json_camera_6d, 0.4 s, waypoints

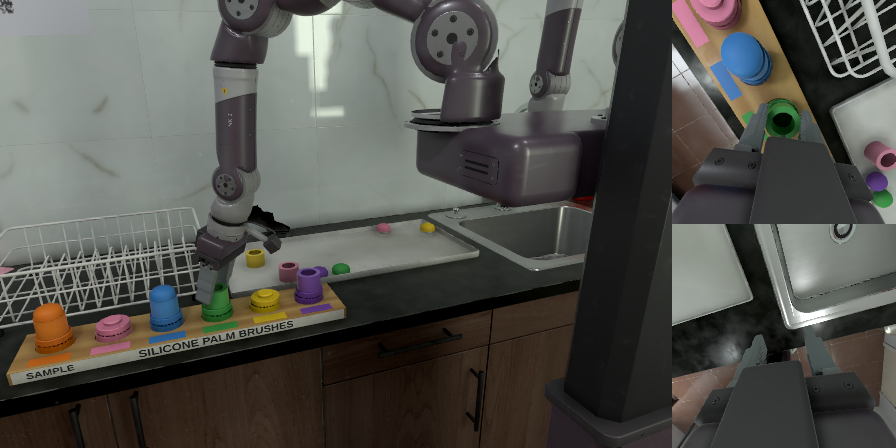R 450 -96 1062, -1 90 43, 97 -9 22, 55. L -230 122 852, -29 87 39, 31 -30 90, 45. Base. Camera 451, -2 -95 -31
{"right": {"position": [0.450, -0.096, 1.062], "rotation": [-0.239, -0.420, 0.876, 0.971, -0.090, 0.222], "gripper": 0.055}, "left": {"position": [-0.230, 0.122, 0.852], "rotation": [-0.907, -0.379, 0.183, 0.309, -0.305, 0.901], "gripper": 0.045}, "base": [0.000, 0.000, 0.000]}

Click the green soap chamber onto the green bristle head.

{"right": {"position": [0.447, -0.096, 1.063], "rotation": [-0.239, -0.418, 0.876, 0.971, -0.092, 0.221], "gripper": 0.055}, "left": {"position": [-0.230, 0.124, 0.853], "rotation": [-0.911, -0.367, 0.189, 0.309, -0.306, 0.900], "gripper": 0.059}, "base": [0.000, 0.000, 0.000]}
